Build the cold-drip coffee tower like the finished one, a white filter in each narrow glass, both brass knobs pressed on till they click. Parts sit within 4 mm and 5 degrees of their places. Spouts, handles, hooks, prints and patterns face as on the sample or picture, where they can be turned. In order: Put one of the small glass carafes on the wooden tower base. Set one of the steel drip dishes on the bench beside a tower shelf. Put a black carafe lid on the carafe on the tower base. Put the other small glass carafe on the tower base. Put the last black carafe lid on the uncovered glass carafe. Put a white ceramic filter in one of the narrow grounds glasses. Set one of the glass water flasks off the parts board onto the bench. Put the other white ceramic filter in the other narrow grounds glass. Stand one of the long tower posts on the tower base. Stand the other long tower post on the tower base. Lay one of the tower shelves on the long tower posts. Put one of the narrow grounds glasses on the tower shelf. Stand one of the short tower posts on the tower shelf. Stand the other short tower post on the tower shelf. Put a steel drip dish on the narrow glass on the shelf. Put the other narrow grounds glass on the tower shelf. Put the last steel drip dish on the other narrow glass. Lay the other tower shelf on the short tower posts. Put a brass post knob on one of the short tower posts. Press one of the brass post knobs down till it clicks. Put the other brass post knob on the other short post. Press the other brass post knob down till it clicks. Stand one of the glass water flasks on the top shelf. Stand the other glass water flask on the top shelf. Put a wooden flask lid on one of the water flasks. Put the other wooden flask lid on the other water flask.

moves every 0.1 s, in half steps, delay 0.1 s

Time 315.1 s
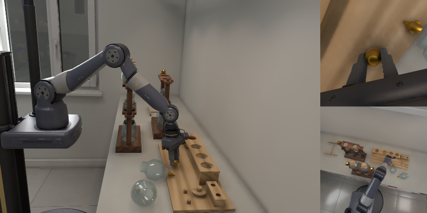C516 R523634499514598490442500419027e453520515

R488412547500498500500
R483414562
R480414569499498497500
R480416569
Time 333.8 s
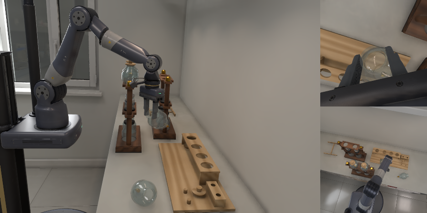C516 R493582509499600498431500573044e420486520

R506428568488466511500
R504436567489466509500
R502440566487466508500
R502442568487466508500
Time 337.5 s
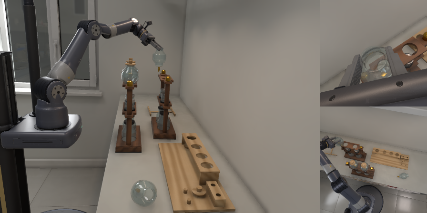C516 R501518634579557478473500404044e408496577

R498498495
R498498493
R498496493
hold
hold
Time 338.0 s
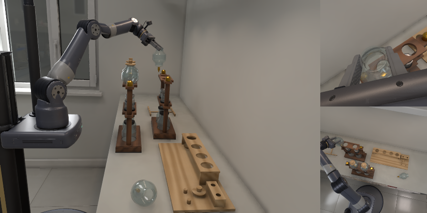C516 R501518633579557478473500404044e408496576

R513500492
R528502486
R542506483499500502500
R542510483
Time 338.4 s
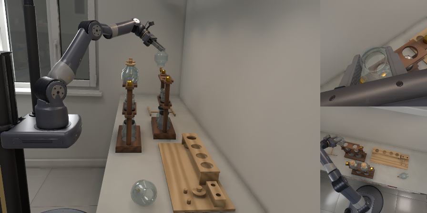C516 R505519632579558478473500404044e410496576

R528522486
R509530493
R499536496
R497536497
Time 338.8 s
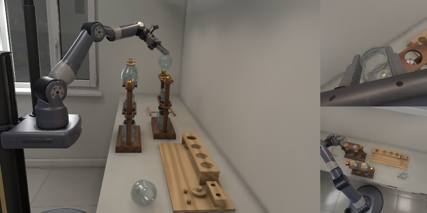C516 R510525630579558478473500404044e413498576

R497532497
R497526497
R499518497500496500500
R499512497500492500500
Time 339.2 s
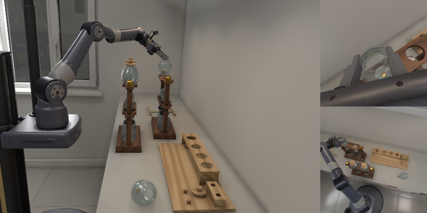C516 R510532630579558478474500404044e413498576

R496508499500486500500
R496508499500482500500
R498510499502480501500
R498514499502482501500
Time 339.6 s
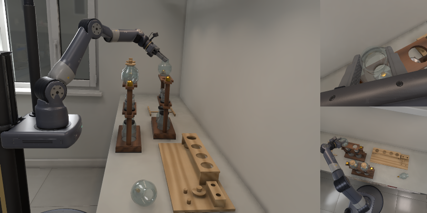C516 R510535630581558487485500401044e411495572

R496514499500490500500
R497512497
R499506497
hold
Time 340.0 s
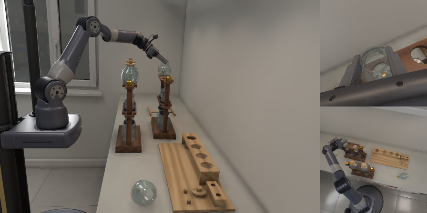C516 R510537630581558493491500400044e410492570

hold
R499506497497500501517
hold
hold
hold
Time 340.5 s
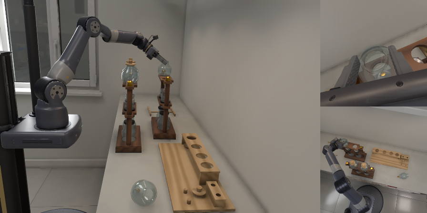C516 R510538630581558492491499400059e410493570

R492492497
R481484500
R469476498
R460468494502502501500
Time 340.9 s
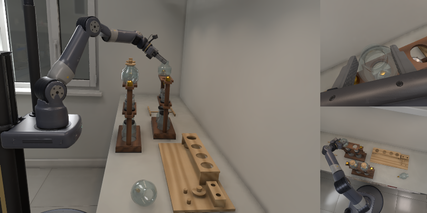C516 R509537631581558492491499400061e409492569

R467464480501508503500
R488466462500514506500
R507470437501520509508
R517472413502526511500
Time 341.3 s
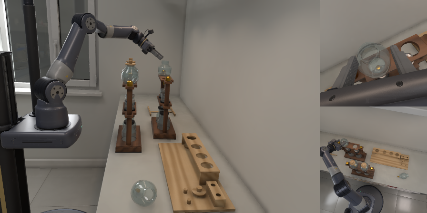C516 R503530627579560488486500401061e406489567

R519476396504530514500
R515488389506530515500
R511502389506526515500
R505514387506522515500
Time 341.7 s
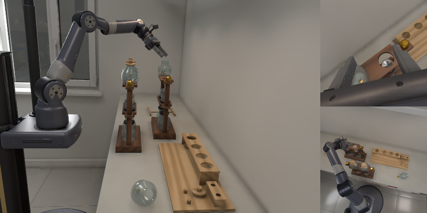C516 R507526606569568475466500406069e407487560

R501526392506520515500
R496534395506518513500
R493542398508514513500
R490546399508514513500
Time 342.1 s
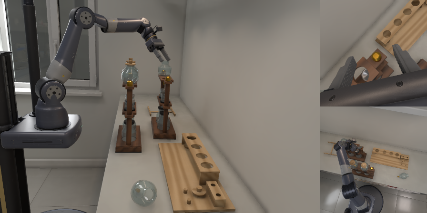C516 R508531583557576468452500412069e407483551

R490548401508514513500
R491548404506512513500
R490548401509512511500
R492550402509512511500
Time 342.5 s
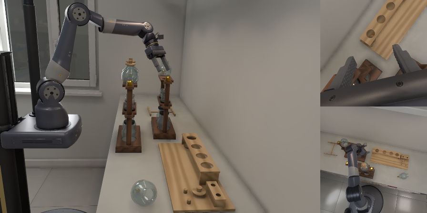C516 R506542562546583468444500417069e405481542

R492548402509512511500
R491548404509512511500
R491546404509512511500
R490548401509514511500
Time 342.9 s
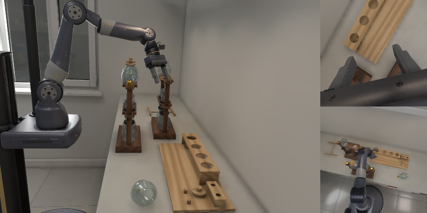C516 R504553541536588471437500423069e405480536

R490548406509514510500
R491550404509512510500
R491548404509512510500
R491548404509512510500
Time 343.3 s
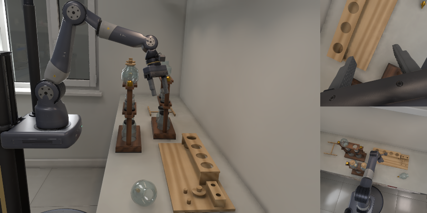C516 R503564520526593474430500429069e409481530

R490548406509512510500
R490548406511512510500
R491548404511512510500
R491548404510514508500
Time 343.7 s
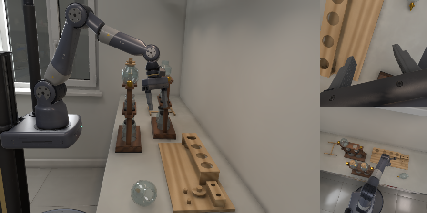C516 R501574500517597480423500436069e415484522

R492546408510514508500
R490548406512512508500
R492548408512512508500
R492548406510512508500
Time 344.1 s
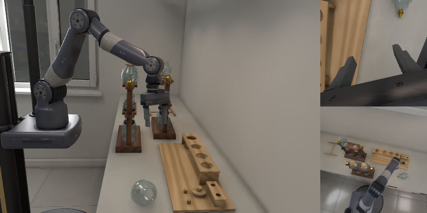C516 R500585479508599488418500443069e424490511

R492546408510512508500
R492546408513512506500
R492548406513512506500
R492548406513512506500
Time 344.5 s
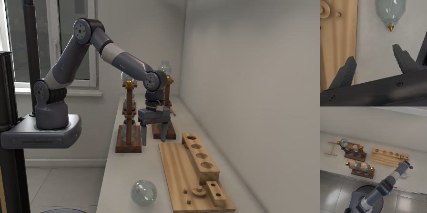C516 R499596459502600496413500451069e431500497

R491546410511512506500
R491546410511514504500
R494544413511512504500
R495542418511510504500
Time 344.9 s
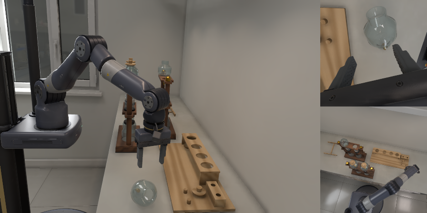C516 R497606438497600506408500460069e437516482

R495534435509508503500
R494522456506506502500
R497510478502504501500
R499504491
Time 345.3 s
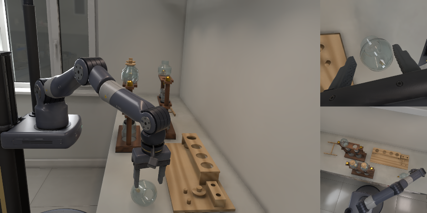C516 R497614424495599514406500465069e439533470

R498500499500500500500
hold
hold
R499496502
R499498502
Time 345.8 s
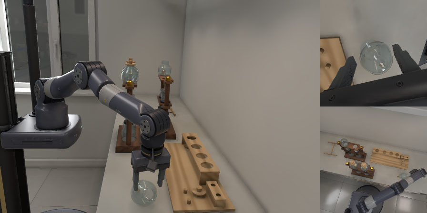C516 R496615423495599514406500466069e439535469

R502502507500496500500
R504508512500492500500
R505520517500490500500
R504534518500490500500
R501542515500494500500
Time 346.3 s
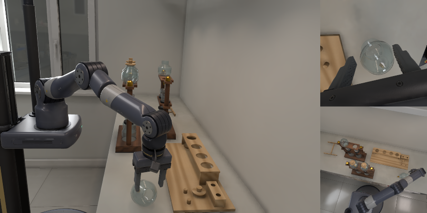C516 R497616424494599514407500463069e440536470

R499544510
R496534505
R496522505500500500468
R497510503
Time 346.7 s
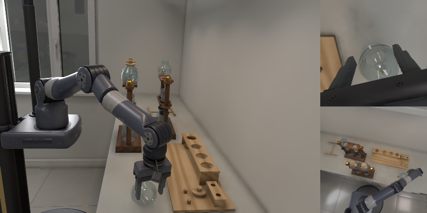C516 R498626427493599514409500459069e442539470

hold
hold
hold
R499500502
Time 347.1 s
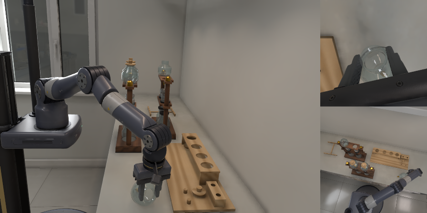C516 R498627427493599514409500459045e442540470

hold
R499496502
R499484502499500497490
R499466504
R499442516498496499500
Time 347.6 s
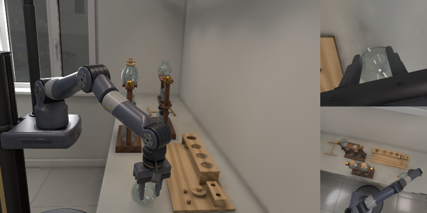C516 R498626427494599513409500459045e441538471

R499428534496492499500
R501426558491486495500
R501432577487482494500
R501436587487478494500
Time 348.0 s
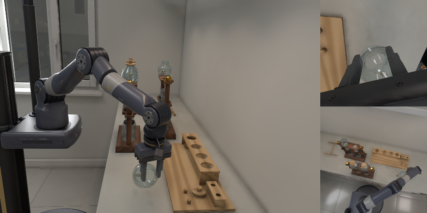C516 R498612436496600507412500452045e439524477

R503436590488478492500
R503436590486478491500
R502436592486478491500
R504436592489478490500
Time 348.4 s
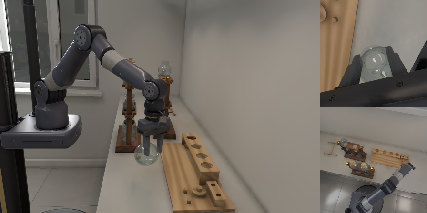C516 R499599455503600496421500438045e433504493

R506436591489478490500
R505436591489478488500
R505438591489478488500
R505436591489478488500
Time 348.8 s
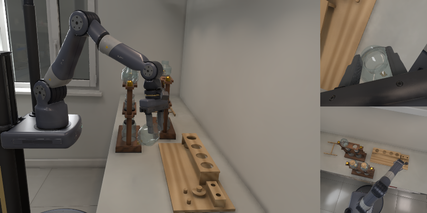C516 R500585475513598488433500426045e424491508

R505438591491480489500
R506438591492480487500
R506436591492478487500
R505438591492478487500
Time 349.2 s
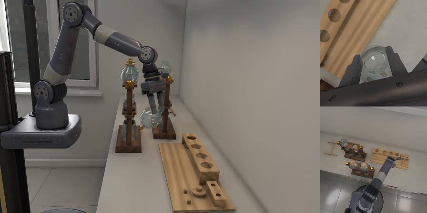C516 R502572495525595483446500416045e413483519

R506438593493478485500
R506438593493478485500
R506436591494478485500
R506438593495478483500
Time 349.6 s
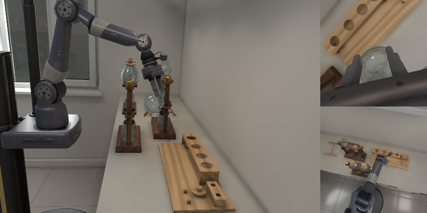C516 R503559516538591483460499408045e402479526

R505438595495478483500
R503438596496476482500
R503438596496474482500
R500442597496474482500
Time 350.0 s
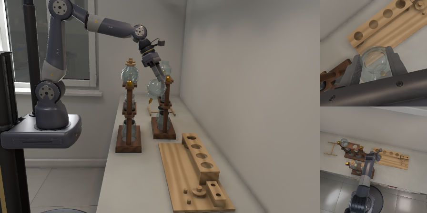C516 R504546536553584487477500403045e394476530

R500442597498474480500
R498442599499474478500
R497444601500472477500
R494446602502472477500
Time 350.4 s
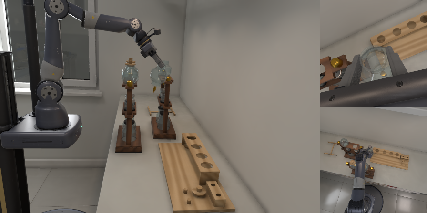C516 R504533558567574497496499400045e388475532

R493446599502472477500
R493448595503472480500
R492454584504474482500
R494466561503482484500
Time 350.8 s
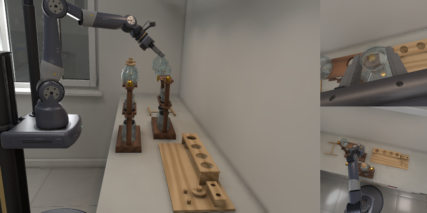C516 R503522580577563513517500401045e385475532

R495478539501488490500
R498488518501494496500
hold
hold
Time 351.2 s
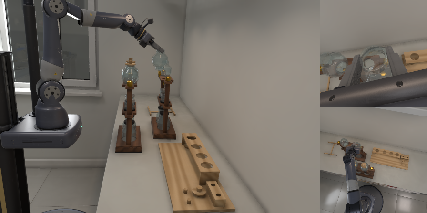C516 R502518588579558520524500403045e384475533

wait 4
R499500497
hold
hold
hold
R507498511
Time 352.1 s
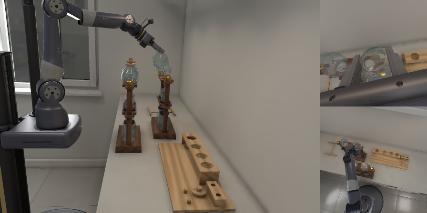C516 R502519588579558520524500403045e384475533

R515498524
R527500539
R534500550
R534500554
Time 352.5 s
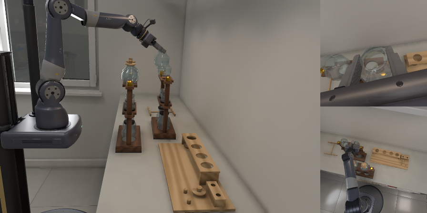C516 R505519593579558519524500403045e389476536

R530502548
R519510530
R509520516
R502528505
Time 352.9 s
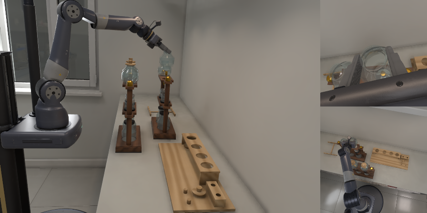C516 R512520603579558519524500403045e397479543

R500534500
R499534497
R497534497
R497526497
